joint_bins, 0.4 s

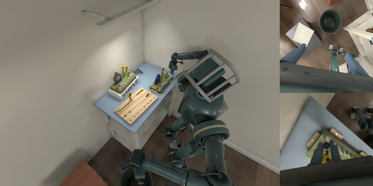R joints 73 144 -95 113 -83 71 -42, 50 -597 98, 1 0 -100, -16 99 0, 20. L joints -38 129 37 96 119 -81 28, 459 341 239, 0 0 -100, 0 -100 0, 110. Torso joints 410. Base. Camera 427 508 1060, 0 -66 -75, -100 7 -6

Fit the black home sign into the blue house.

127 129 131 129 129 129 128 64 128 128 128 128 128 128 128 255 128 128 128 128
